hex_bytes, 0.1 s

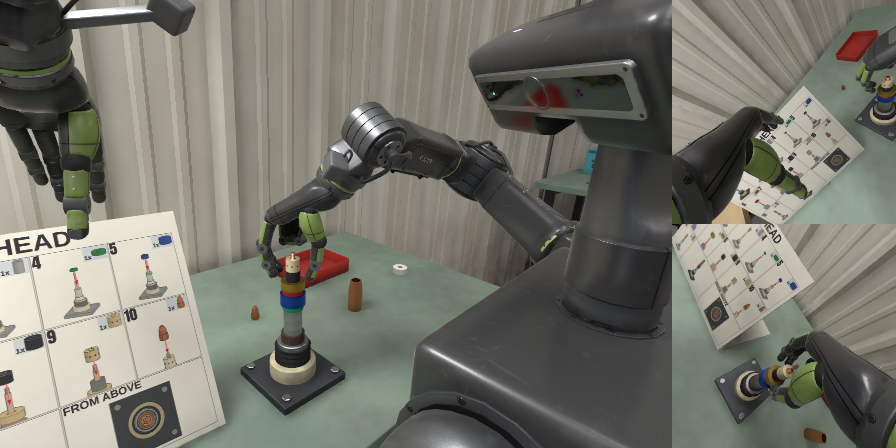R -55 241 534, 0 100 0, -96 0 30, 39, tips 15 20 125, 24 74 126, 7 73 125, -10 40 66, -21 39 59. L -239 111 376, -1 100 1, 42 1 -91, 96, tips 15 12 123, 21 -106 124, 4 -106 125, -13 -107 122, -28 -104 102. Base. Camera 429, 1 30 95, 100 -3 0

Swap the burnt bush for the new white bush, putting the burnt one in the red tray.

800800800800800800B5D800800800800800800800800800800800800800800800800800800800800800000800800800800800800800800800800800800800800800800800800
